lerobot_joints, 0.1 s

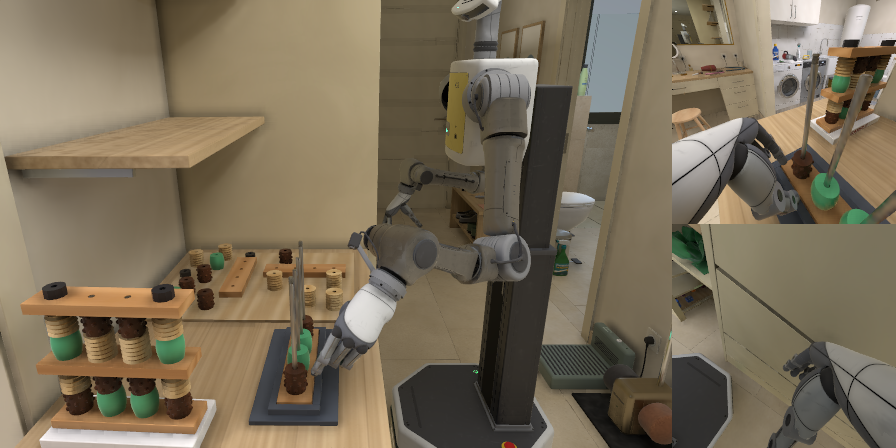R joints -34 17 -26 140 -3 -88 20, 222 -245 843, -38 -1 -93, 93 2 -38, 104, tips 9 -10 133, 25 112 135, 7 113 135, -11 113 131. L joints 1 26 36 98 16 -67 56, 482 719 955, 52 -17 -84, -26 -96 3, 24, tips 14 -23 134, 17 -79 136, 7 -48 70, -11 -46 62. Torso joints 859. Base. Camera 446 1361 1400, 2 -95 -31, -100 -2 -1
{"right_j1.pos": -33.8, "right_j2.pos": 16.9, "right_j3.pos": -25.6, "right_j4.pos": 139.6, "right_j5.pos": -3.0, "right_j6.pos": -88.2, "right_j7.pos": 19.9, "right_grip.pos": 100, "right_thumb_x.pos": 8.8, "right_thumb_y.pos": -10.0, "right_thumb_z.pos": 133.1, "right_index_x.pos": 24.9, "right_index_y.pos": 112.3, "right_index_z.pos": 134.9, "right_middle_x.pos": 6.5, "right_middle_y.pos": 112.7, "right_middle_z.pos": 135.3, "right_ring_x.pos": -11.4, "right_ring_y.pos": 113.1, "right_ring_z.pos": 131.3, "left_j1.pos": 1.1, "left_j2.pos": 26.4, "left_j3.pos": 36.2, "left_j4.pos": 97.7, "left_j5.pos": 15.9, "left_j6.pos": -67.1, "left_j7.pos": 56.4, "left_grip.pos": 23, "left_thumb_x.pos": 14.0, "left_thumb_y.pos": -22.9, "left_thumb_z.pos": 133.8, "left_index_x.pos": 16.8, "left_index_y.pos": -78.8, "left_index_z.pos": 135.7, "left_middle_x.pos": 7.1, "left_middle_y.pos": -47.9, "left_middle_z.pos": 69.6, "left_ring_x.pos": -10.7, "left_ring_y.pos": -46.2, "left_ring_z.pos": 61.6, "t1.pos": 859.1, "forward.pos": 0.0, "left.pos": 0.0, "turn_left.pos": 0.0}

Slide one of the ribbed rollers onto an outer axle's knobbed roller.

{"right_j1.pos": -33.7, "right_j2.pos": 16.9, "right_j3.pos": -25.6, "right_j4.pos": 139.5, "right_j5.pos": -3.0, "right_j6.pos": -88.3, "right_j7.pos": 19.9, "right_grip.pos": 100, "right_thumb_x.pos": 8.8, "right_thumb_y.pos": -9.9, "right_thumb_z.pos": 133.1, "right_index_x.pos": 24.9, "right_index_y.pos": 112.2, "right_index_z.pos": 134.9, "right_middle_x.pos": 6.5, "right_middle_y.pos": 112.7, "right_middle_z.pos": 135.4, "right_ring_x.pos": -11.4, "right_ring_y.pos": 113.0, "right_ring_z.pos": 131.4, "left_j1.pos": -0.1, "left_j2.pos": 19.1, "left_j3.pos": 34.3, "left_j4.pos": 107.9, "left_j5.pos": 6.7, "left_j6.pos": -72.5, "left_j7.pos": 62.1, "left_grip.pos": 24, "left_thumb_x.pos": 14.3, "left_thumb_y.pos": -22.6, "left_thumb_z.pos": 133.9, "left_index_x.pos": 17.2, "left_index_y.pos": -78.8, "left_index_z.pos": 135.6, "left_middle_x.pos": 7.1, "left_middle_y.pos": -47.9, "left_middle_z.pos": 75.6, "left_ring_x.pos": -10.7, "left_ring_y.pos": -43.2, "left_ring_z.pos": 68.6, "t1.pos": 859.1, "forward.pos": -0.1, "left.pos": 0.1, "turn_left.pos": 0.0}
